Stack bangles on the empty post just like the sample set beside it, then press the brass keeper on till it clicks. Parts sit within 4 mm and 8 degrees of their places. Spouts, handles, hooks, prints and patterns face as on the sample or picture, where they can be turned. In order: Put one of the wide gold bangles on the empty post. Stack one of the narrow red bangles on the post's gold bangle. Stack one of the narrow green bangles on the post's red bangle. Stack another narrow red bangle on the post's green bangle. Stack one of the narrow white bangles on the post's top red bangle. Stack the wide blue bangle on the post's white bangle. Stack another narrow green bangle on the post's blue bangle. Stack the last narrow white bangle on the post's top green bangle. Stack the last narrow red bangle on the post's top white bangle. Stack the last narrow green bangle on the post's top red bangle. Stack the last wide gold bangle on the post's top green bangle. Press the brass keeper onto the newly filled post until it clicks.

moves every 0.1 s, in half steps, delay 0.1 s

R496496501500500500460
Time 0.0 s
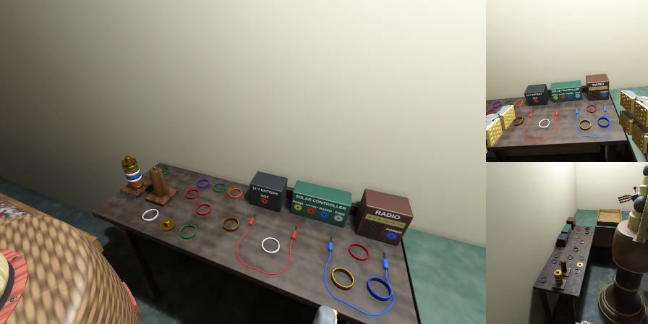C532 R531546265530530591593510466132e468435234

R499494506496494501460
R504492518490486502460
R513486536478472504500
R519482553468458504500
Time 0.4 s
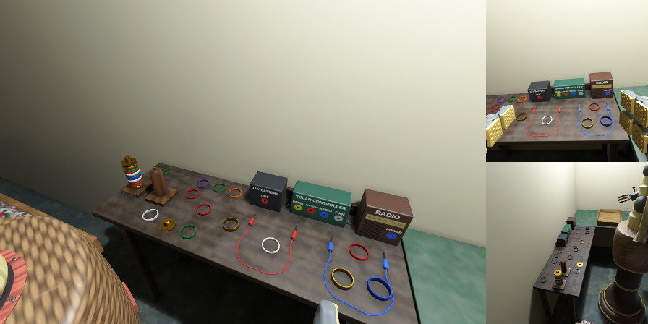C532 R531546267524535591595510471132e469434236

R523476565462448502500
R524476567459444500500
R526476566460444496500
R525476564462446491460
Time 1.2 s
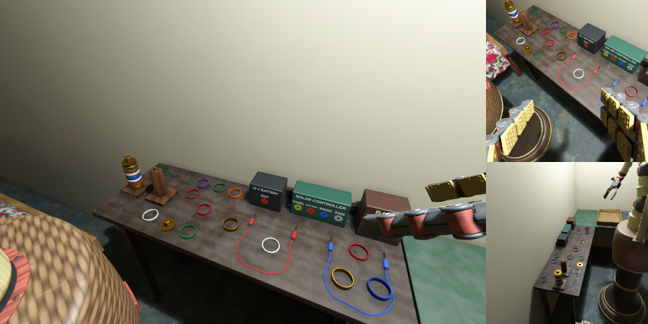C532 R543538293470578555591507540089e476426265

R527474564468444474500
R527474564472444471500
R529474563473444469500
R529474563477446468500
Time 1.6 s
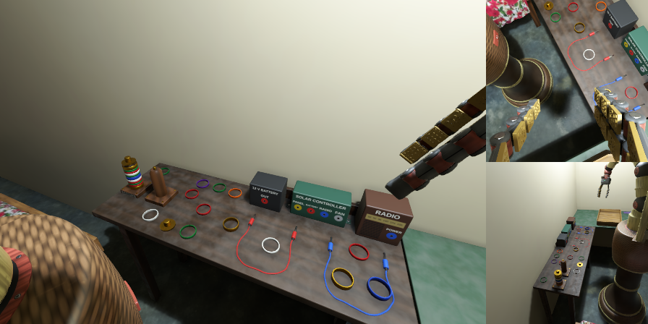C532 R549533306469592524570505571075e476424279

R531474563481446465500
R529474563484446462500
R529472563486444462500
R530472565490444461500
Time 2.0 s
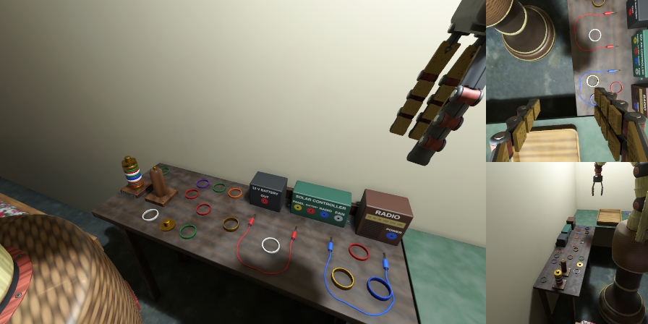C532 R556529319488599502539503592076e471421290

R532474567494444460500
R532474567498446460500
R529474563502448461500
R528476558505452464500
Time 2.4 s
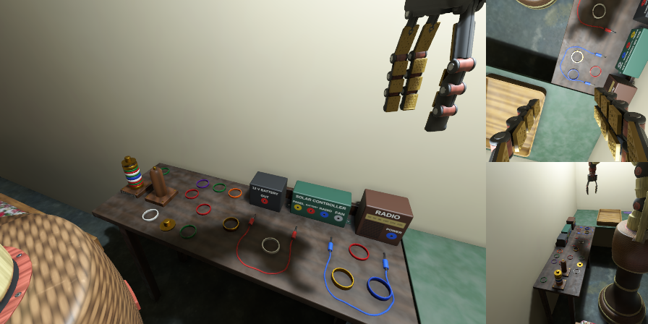C532 R563524332515599498501502600076e463418295

R521480545506460470500
R515486532506472478500
R508492517504484489500
R501496506503494495500
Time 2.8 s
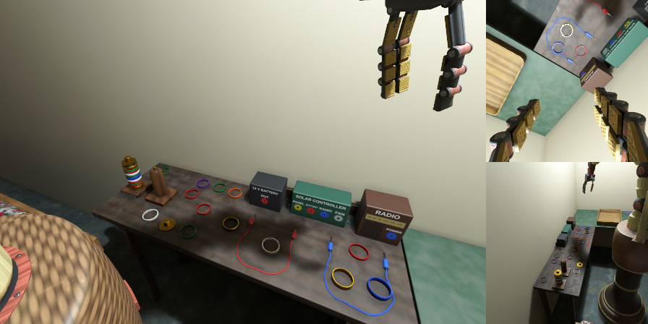C532 R567521341532594507476501597076e457416295

hold
hold
hold
hold
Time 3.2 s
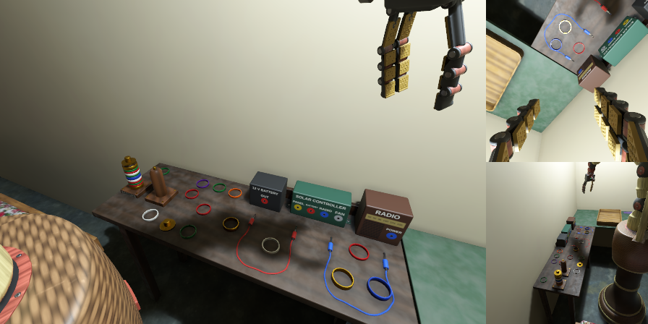C532 R568521341533594508475500597076e456416295

R498496498
R496494499
R495494497
hold
hold
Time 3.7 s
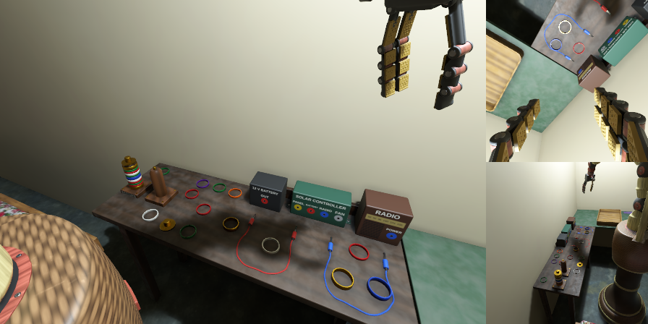C532 R568521341533594508475500597076e456415295

hold
hold
R496500501
R496506499e507514505
R496514499e507522505
